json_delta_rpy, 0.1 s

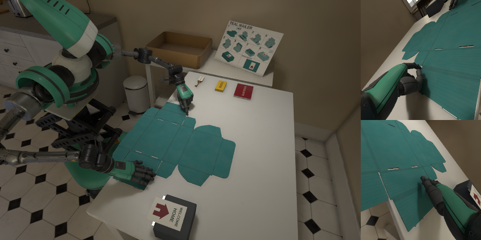R 532 -370 744, -4 -3 -100, 90 44 -5, 29, tips 55 104 74, 26 142 99, 4 153 101, -17 145 98, -39 120 89. L 643 129 751, 8 -7 -99, -69 72 -11, 0, tips 33 -78 94, 29 -111 121, 5 -40 64, -10 -38 59, -22 -37 54. Base. Camera 845 -712 1476, -18 70 -69, 97 26 1

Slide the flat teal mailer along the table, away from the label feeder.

{"right": {"position": {"x": -4.4, "y": 16.8, "z": -0.1}, "grip": 0.29, "index": {"index_x": 0.1, "index_y": -1.7, "index_z": 2.6}}, "left": {"position": {"x": -3.1, "y": 15.8, "z": 0.3}}}
